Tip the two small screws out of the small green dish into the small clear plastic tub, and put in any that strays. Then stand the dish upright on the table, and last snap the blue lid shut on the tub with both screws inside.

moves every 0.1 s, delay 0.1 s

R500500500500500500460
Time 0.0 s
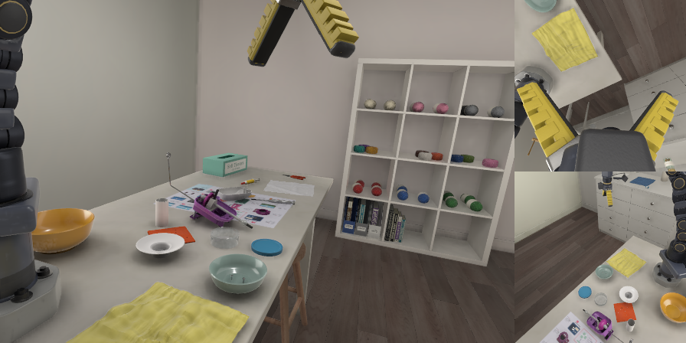C512 R508490332499600500553501415088e462428342

R500505502500500501460
R500511505501500503460
R501521510502500506460
R501532515503500508471
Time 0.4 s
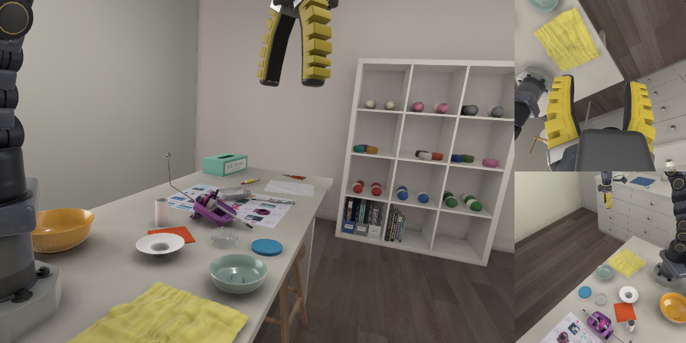C512 R508495334495600502553504415037e465431343

R501540519503500510500
R501545521503500512500
R501549522504501513500
R501549523504501512500
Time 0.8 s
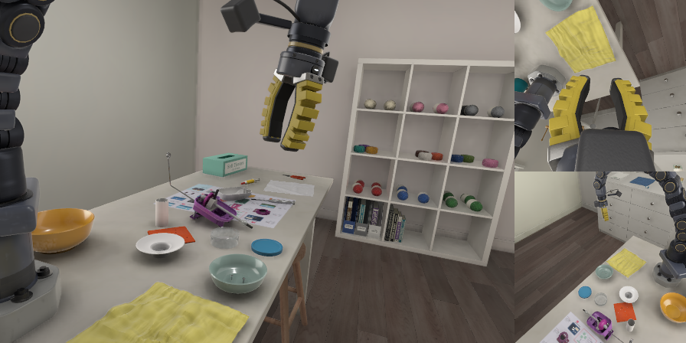C512 R508514343478597506551517416024e477442346

R501550523504500512500
R501549524504500512500
R501549523504500512500
R501549523504500511500
